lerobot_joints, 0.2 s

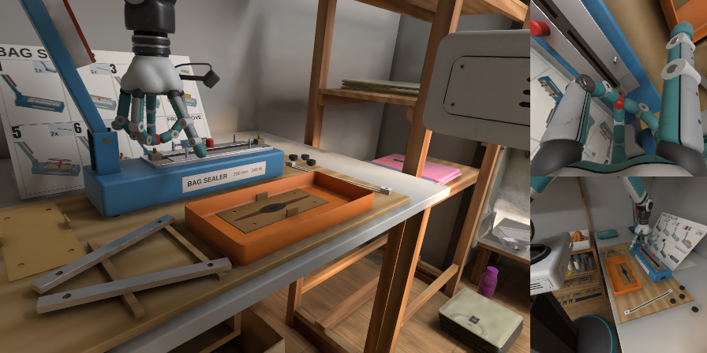R joints -27 47 87 0 46 -65, 599 280 113, 0 0 -100, -4 100 0, 11, tips 0 -12 133, 100 -32 140, 8 11 132, -8 12 133, -90 -29 145. Torso joints 785. Base. Camera 34 494 264, 72 -61 -33, -63 -78 6
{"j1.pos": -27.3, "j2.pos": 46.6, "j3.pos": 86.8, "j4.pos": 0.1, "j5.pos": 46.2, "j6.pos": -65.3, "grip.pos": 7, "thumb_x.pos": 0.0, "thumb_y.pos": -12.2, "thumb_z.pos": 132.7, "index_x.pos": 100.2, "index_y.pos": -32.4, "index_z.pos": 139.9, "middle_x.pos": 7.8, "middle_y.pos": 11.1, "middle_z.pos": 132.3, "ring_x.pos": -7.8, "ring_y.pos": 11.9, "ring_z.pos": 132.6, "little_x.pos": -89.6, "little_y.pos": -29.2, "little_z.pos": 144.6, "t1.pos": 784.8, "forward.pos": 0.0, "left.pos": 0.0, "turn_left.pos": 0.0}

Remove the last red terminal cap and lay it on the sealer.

{"j1.pos": -27.3, "j2.pos": 45.9, "j3.pos": 87.0, "j4.pos": 0.1, "j5.pos": 47.0, "j6.pos": -65.2, "grip.pos": 0, "thumb_x.pos": 0.0, "thumb_y.pos": 3.2, "thumb_z.pos": 119.4, "index_x.pos": 100.5, "index_y.pos": -32.1, "index_z.pos": 139.8, "middle_x.pos": -0.4, "middle_y.pos": -1.1, "middle_z.pos": 121.0, "ring_x.pos": 1.0, "ring_y.pos": -1.6, "ring_z.pos": 120.2, "little_x.pos": -89.1, "little_y.pos": -29.0, "little_z.pos": 144.8, "t1.pos": 784.7, "forward.pos": 0.0, "left.pos": 0.0, "turn_left.pos": 0.0}
